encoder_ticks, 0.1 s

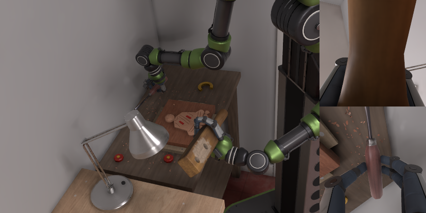R joints 44 5 82 -6 -104 17, 352 -559 96, 6 -46 -89, 51 -75 42, 22, tips 0 -18 144, 12 21 146, -12 21 146. L joints 3 -34 105 117 -51 -140, 348 71 380, 38 -60 70, 70 -30 -64, 0, tips 0 3 142, 12 0 142, -12 -11 145. Torso joints 828. Base. Camera 634 1032 1275, -14 -77 -63, -94 30 -16
2554,2108,2979,1977,862,2243,22,0,-18,144,12,21,146,-12,21,146,2079,1661,3238,3384,1468,451,0,0,3,142,12,0,142,-12,-11,145,828,0,0,2048

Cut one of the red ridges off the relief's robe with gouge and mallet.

2415,2082,3043,2004,861,2458,7,0,6,133,12,0,138,-12,1,138,2083,1659,3245,3370,1469,456,0,0,-17,131,12,20,129,-12,-11,145,828,0,0,2048
